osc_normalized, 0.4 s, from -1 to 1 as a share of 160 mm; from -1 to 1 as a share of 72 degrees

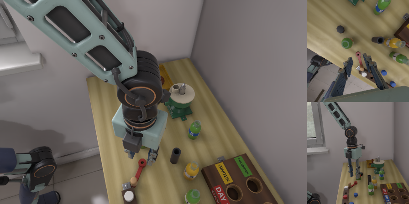R 484 -158 68, 0 -1 -100, 66 -75 1, 41. Camera 393 -346 571, 32 52 -79, 88 -48 4

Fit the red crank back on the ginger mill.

[0.016, 0.000, -0.230, 0.000, 0.001, 0.007, 0.41]
